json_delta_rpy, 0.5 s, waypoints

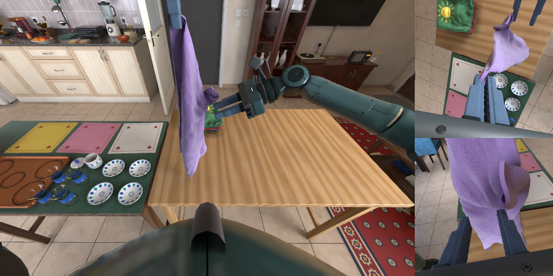R 492 -34 1164, 1 90 -44, 100 1 6, 34. L 499 63 1379, 33 0 -94, -94 -1 -33, 3. Base. Head 0 45. Camera 111 0 1429, 71 0 -71, 0 -100 0

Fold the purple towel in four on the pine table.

{"right": {"position": {"x": -5.8, "y": -34.6, "z": 6.6}, "rotation": {"roll": 2.7, "pitch": 0.1, "yaw": -0.1}, "grip": 0.55}, "left": {"position": {"x": -0.1, "y": -0.1, "z": 0.1}, "rotation": {"roll": 0.0, "pitch": -0.1, "yaw": 0.0}, "grip": 0.00}, "base": {"forward": 0.1, "left": 0.0, "turn_left": 0.0}}
